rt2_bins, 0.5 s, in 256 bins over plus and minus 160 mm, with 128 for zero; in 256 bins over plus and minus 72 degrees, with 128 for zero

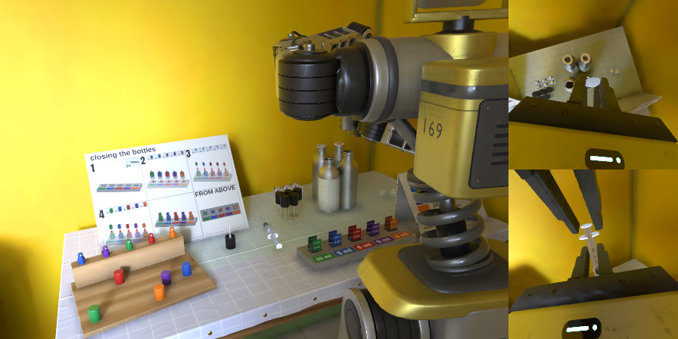R 630 -55 1061, 100 -5 -1, -5 -100 0, 15. L 634 -55 1113, 49 -11 -87, -23 -97 0, 26. Base. Camera -532 367 1293, 94 -9 -31, -11 -99 -4

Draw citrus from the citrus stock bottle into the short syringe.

0 128 128 95 128 128 128 255 127 128 95 128 128 128 195 128 128 128
